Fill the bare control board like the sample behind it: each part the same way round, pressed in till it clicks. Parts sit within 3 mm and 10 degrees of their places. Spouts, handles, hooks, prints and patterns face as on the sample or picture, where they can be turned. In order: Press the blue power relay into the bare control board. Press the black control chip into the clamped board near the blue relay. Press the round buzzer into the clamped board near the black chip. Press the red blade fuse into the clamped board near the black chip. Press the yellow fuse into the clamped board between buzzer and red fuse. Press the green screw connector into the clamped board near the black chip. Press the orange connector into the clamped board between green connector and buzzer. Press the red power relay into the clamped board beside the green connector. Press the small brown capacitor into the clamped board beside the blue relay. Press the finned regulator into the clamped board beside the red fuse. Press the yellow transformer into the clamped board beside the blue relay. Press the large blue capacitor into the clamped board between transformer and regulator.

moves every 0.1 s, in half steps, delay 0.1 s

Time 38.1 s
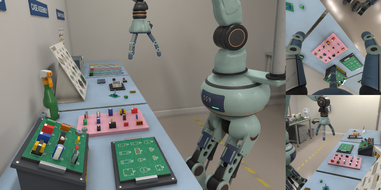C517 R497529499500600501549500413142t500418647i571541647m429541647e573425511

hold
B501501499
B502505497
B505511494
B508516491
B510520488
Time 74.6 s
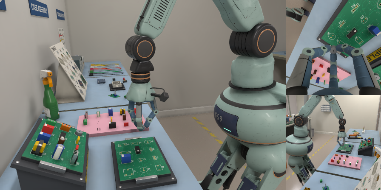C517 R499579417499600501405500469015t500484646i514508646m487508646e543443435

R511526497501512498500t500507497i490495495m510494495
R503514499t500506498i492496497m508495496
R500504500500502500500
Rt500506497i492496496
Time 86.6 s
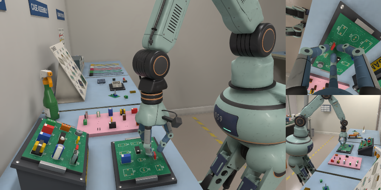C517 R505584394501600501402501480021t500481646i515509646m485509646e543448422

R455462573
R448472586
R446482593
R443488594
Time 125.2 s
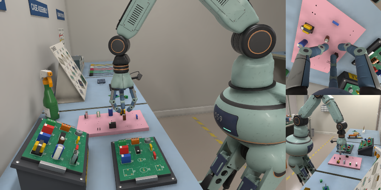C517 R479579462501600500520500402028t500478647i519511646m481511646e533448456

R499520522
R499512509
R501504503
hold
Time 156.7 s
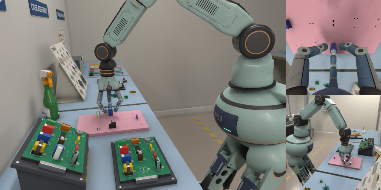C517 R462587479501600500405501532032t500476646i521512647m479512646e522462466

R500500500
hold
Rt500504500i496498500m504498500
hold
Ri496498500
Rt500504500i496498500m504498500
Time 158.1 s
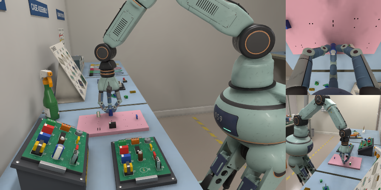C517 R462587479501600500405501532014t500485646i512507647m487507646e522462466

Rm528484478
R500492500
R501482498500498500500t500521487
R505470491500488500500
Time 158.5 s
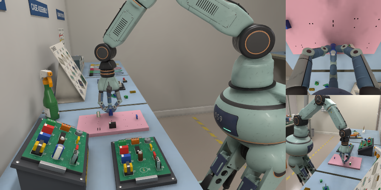C517 R462586479501600500405501532012t500486645i512507646m487507646e522462466

R508458479500478500500
R512452463500464500500
R519452447500452500500
R525458433500440500500
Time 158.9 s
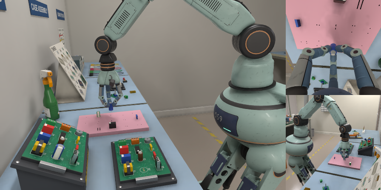C517 R464578475500600500401500517012t500486645i512507646m487507646e527456464

R527466425500432500500i473483478
R529472422500428500500t500523486i471482476m530483476
R530476420501428498500t500526483i468480472m533481472
R530482420499428497500t500529480i465479467m536479467
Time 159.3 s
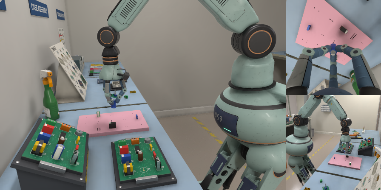C517 R470570459500600501405500467012t500485645i512507646m488507646e533448456

R532488417498428499500t500526483i468481472m533481472
R529490418498428499500t500529480i465479467m536479467
R530494416500426500500t500524485i470481474m531482474
R529496418500430500500t500527482i467480470m534480470
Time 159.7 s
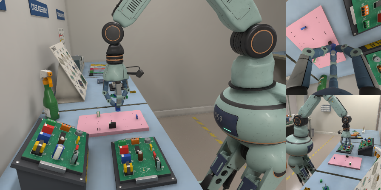C517 R476567441500600501436501423012t500486645i512507646m488507645e539444448

R531498419498428499500t500530479i464478465m537479465
R531500419498428499500
R531502419500430500500
R532506417500428500500t500525483i469481472m532481472
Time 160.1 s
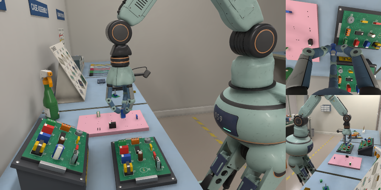C517 R483566423500600501486501401012t500486645i512507646m488507645e542442440

R531508419498428499500t500522486i471482476m529482476
R529510418498428499500
R528512419500428500500t500526484i468480472m533481472
R531518419500426500500t500527482i467480470m534480470
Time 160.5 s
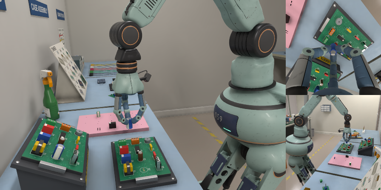C517 R489568405500600501539501408012t500485645i512507646m488507645e544443432

R530520420498428499500t500530479i464478465m537479465
R528526424498434499500
R527532430500442500500
R520534445500454500500
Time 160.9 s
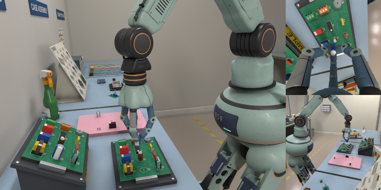C517 R496573388500600501581500441012t500486645i512507646m488507645e544447423

R515534462498464499500
R508530479498476499500
R502522492500488500500t500528481i466479468m535479468
R499510497499496502500t500523486i471482476m529482476
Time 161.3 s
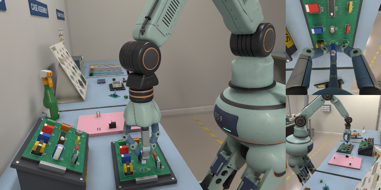C517 R499580379501600501594500467012t500486645i512507646m488507645e543452416

R500504500t500521488i473483479m528483479
Ri473483478
hold
hold
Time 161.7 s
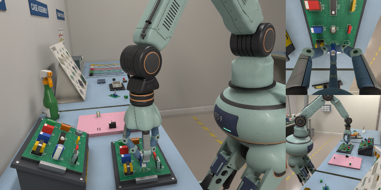C517 R499581378500600501595500468012t500485645i512507646m488507646e542453416

R502502501501500498500
R502504501
R502506501501500498500
R500508500
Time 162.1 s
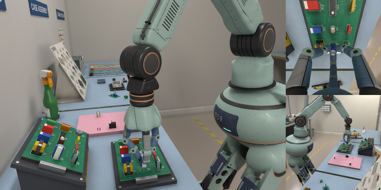C517 R499582378501600501595500468012t500485645i512507646m488507646e542453415

R500510500
R500510500
R500512500
R500516500t499523485i472482476m530483476
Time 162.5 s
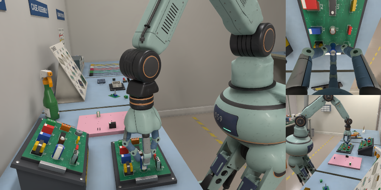C517 R499583378501600501595499468012t500485645i512507646m488507646e541454415

R500518500t499526483i468481472m533481472
R502522501t499529480i466479467m535479467
R502524501t499530479i464478465m536478465
R500526500i463479464m536479465
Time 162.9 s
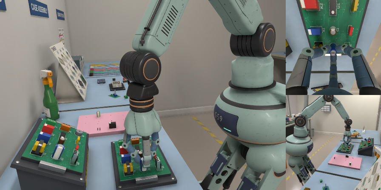C517 R499585378501600501595500468012t500485645i512506645m488507645e541455414

R502524501i464479465m536479466
hold
hold
R502512501t500516491i479488486m521488486
R502502501t500500501i499500500m501500500
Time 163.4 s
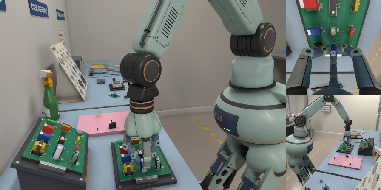C517 R499586378500600501595500468012t500486644i512507645m488507645e540456414

R502500501t500498500i501501500m499501500
Rt500496500i503502500m497502500
R500500500
R500496500i502501500m498501500
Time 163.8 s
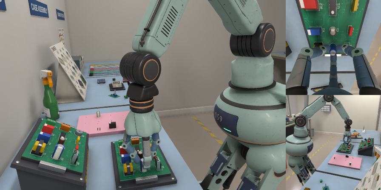C517 R499585378501600501595499468017t500482645i514508645m486509645e541456414

R500488500i503502500m498502500
R501480503t500498501i504502501m497502501
R499466506t500497501i504502501m496502501
R496452514t500497501i503502501
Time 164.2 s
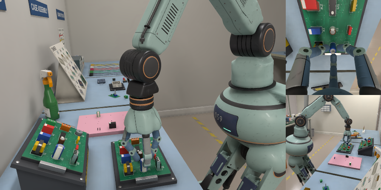C517 R499583379501600501595499468023t500480645i517510645m483510645e542454415

R494442531t500497501
R489436547
R485438561i501501500
R486448568500500500500m499500500
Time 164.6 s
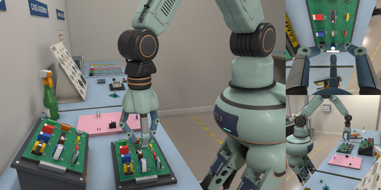C517 R498571385501600501595500468030t500477646i519511646m481512646e546446422

R486460564
R489474551
R492486537500500500500
R493490524
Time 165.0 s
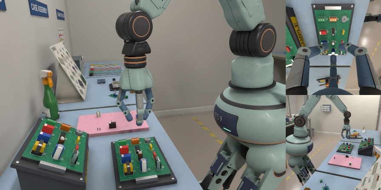C517 R495562398501600501595500468031t500477646i520512646m480512646e549440431

R497496512
hold
R500500500
hold
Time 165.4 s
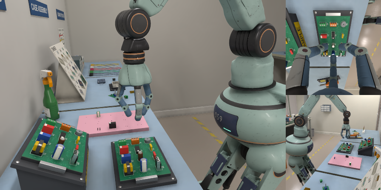C517 R494560402500600500595500468031t500477646i520512646m480512646e550438433

hold
hold
hold
hold
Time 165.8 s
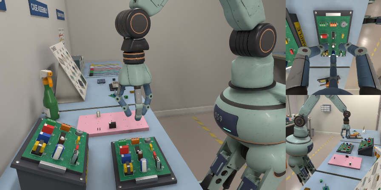C517 R494560402501600500595500468031t500477646i520512646m480512646e550438433

hold
hold
hold
hold
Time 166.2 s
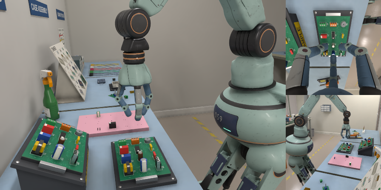C517 R494560402501600500595500468031t500477646i520512646m480512646e550438433

done
